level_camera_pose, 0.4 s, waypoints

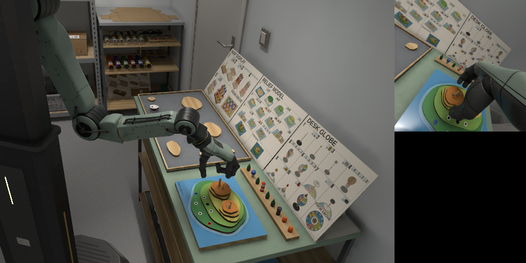R 133 777 955, 0 100 0, 98 0 18, 68, tips 19 12 149, 31 99 150, 8 99 150, -13 49 80. Base. Camera 904, 5 54 84, 100 -8 0
R533694489500600500598500518068t500500500i500500500m500500500r500500500 B500500500

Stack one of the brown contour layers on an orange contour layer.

R517696522500600500600500502068
